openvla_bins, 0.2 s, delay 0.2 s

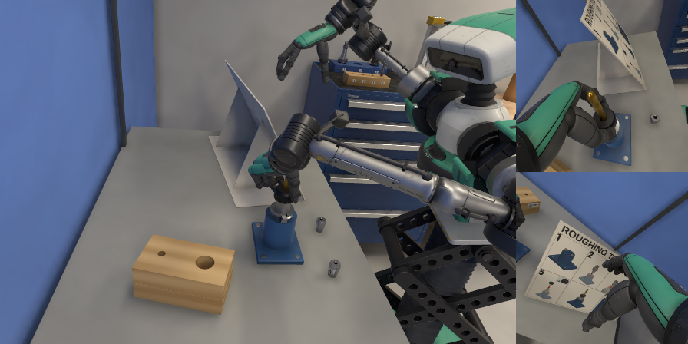R 118 -242 934, -12 86 50, -99 -4 -16, 96, tips 15 -12 123, 21 106 124, 4 106 125, -13 107 122, -28 104 102. L 55 38 751, 21 73 65, 55 46 -69, 34, tips 18 -19 125, 24 -67 125, 6 -69 125, -10 -43 56, -22 -42 51. Base. Camera 1392, 11 -86 -50

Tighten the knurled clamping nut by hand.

128 128 128 128 128 128 255 128 128 128 128 128 128 128 128 128 128 128 128 128 128 128 128 128 128 127 131 131 53 128 128 128 128 128 128 128 128 128 128 128 128 128 128 128 128 128 128
